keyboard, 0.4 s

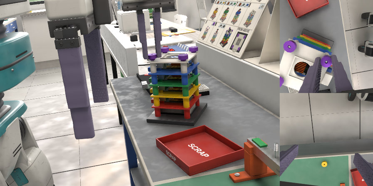R -87 171 476, 0 100 0, 4 0 100, 128. L 13 185 912, 0 100 0, -99 0 -13, 24. Base. Camera 379, -3 30 95, 99 11 0

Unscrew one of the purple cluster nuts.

L> e19 z15
